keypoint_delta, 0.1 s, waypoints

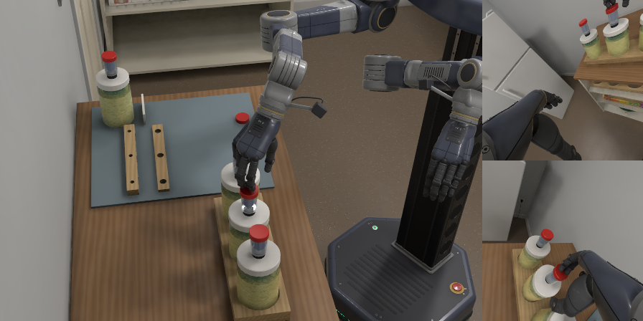R 35 1044 1095, -1 100 -1, -60 -2 -80, 53, tips 15 12 124, 24 80 125, 6 81 125, -10 40 66, -22 39 59. L 435 1074 1123, 0 100 0, 49 0 87, 96, tips 15 12 123, 21 -106 124, 4 -106 125, -13 -107 122, -28 -104 102. Base. Camera 2158, 0 67 74, 100 0 0

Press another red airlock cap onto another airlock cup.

R499507499505499506499501499t500499500i500500500m500500500r500501499l500500499 L500500500499501499498500499 B499500500
